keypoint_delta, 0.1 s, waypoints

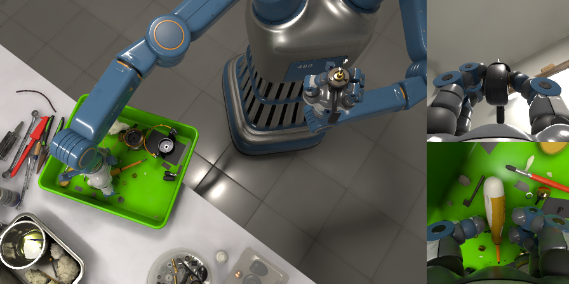R -289 883 197, 1 100 -2, -33 2 94, 31, tips 0 -28 107, 15 26 109, -15 26 109. L 235 577 309, -16 -99 -7, -97 14 20, 23, tips 0 23 115, 15 -22 117, -15 -22 117. Camera 901, 0 95 31, 100 0 0

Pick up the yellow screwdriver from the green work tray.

R502501498502501497495501505t500499500i500500500m500499500 L500499500515499496486503502t500484491i490514492m509513493
